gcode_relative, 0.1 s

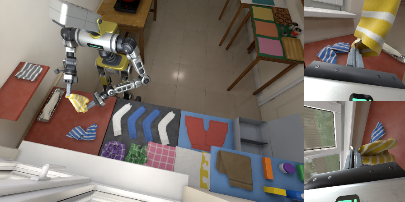R 458 -70 1127, 86 9 -51, -44 -38 -81, 4. L 454 -11 933, 74 -63 -21, -66 -75 -6, 2. Base. Camera 779 552 1980, -43 -9 -90, -24 97 2

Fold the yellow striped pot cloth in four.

T1 G91 G1 X1.7 Y-2.2 Z-3.0 A0.8 B0.4 C-0.4 S5.9
T2 G91 G1 X0.7 Y7.7 Z4.7 A2.8 B-0.6 C-0.1 S0.0
